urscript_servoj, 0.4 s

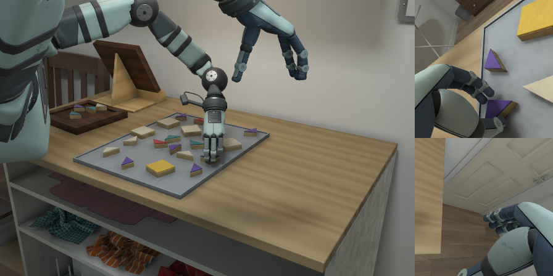R joints 157 46 55 109 72 -16 -31, 481 -252 337, 0 0 -100, 100 0 0, 81, tips 13 -10 103, 18 89 104, 3 90 105, -11 90 102. L joints 111 1 -11 72 -60 -37 -74, 506 118 30, 0 0 -100, 29 96 0, 28, tips 13 -19 104, 20 -59 105, 5 -59 105, -8 -34 56. Torso joints 686. Base. Camera 196 -854 499, 28 88 -38, 96 -30 0
servoj([2.7477, 0.8055, 0.9603, 1.8967, 1.2561, -0.2721, -0.5468]) # right
rq_move(0) # right
set_thumb([0.013, -0.010, 0.103]) # right
set_index([0.018, 0.089, 0.104]) # right
set_middle([0.003, 0.090, 0.105]) # right
set_ring([-0.011, 0.090, 0.102]) # right
servoj([1.9365, 0.0185, -0.1840, 1.2587, -1.0417, -0.6536, -1.2841]) # left
rq_move(167) # left
set_thumb([0.013, -0.019, 0.104]) # left
set_index([0.020, -0.059, 0.105]) # left
set_middle([0.005, -0.059, 0.105]) # left
set_ring([-0.008, -0.034, 0.056]) # left
set_torso([0.686])
set_base([0.000, 0.000, 0.0000])

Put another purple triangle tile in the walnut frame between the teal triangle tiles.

servoj([1.9303, 0.0186, -0.1837, 1.2546, -1.0395, -0.6507, -1.2866]) # left
rq_move(213) # left
set_thumb([0.013, -0.028, 0.105]) # left
set_index([0.020, -0.054, 0.106]) # left
set_middle([0.005, -0.050, 0.106]) # left
set_base([0.000, 0.000, 0.0002])
